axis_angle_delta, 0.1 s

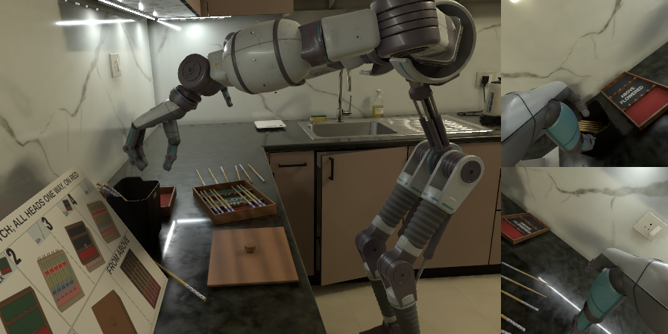R 676 -332 1067, 0 0 -100, 100 0 0, 119, tips 21 -14 152, 30 130 154, 6 130 154. L 882 319 1014, 9 -2 -100, -97 23 -10, 41, tips 21 -27 153, 33 -89 155, 9 -88 154. Base. Camera 814 1361 1284, -16 -95 -28, -98 18 -4

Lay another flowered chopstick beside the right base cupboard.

right index: 0.0 0.0 0.0; middle: 0.0 0.0 0.0
left position: 0.2 0.1 -1.6; rotation: 0.00 0.00 -1.00 1.0; gripper: 4.1; thumb: 0.0 0.0 0.0; index: 0.0 0.0 0.0; middle: 0.0 0.0 0.0
base: 0.0 0.0 0.0
